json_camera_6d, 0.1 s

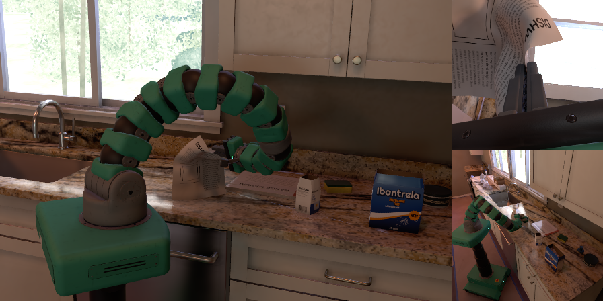R -33 -3 1660, -67 -16 72, -23 -88 -41, 2. Camera 619, 3 -97 -26
{"arm": {"position": [-0.033, -0.003, 1.660], "rotation": [-0.703, 0.445, -0.554, -0.233, -0.881, -0.411], "gripper": 0.002}}

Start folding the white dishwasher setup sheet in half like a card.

{"arm": {"position": [-0.022, 0.013, 1.645], "rotation": [-0.700, 0.449, -0.556, -0.246, -0.882, -0.403], "gripper": 0.000}}
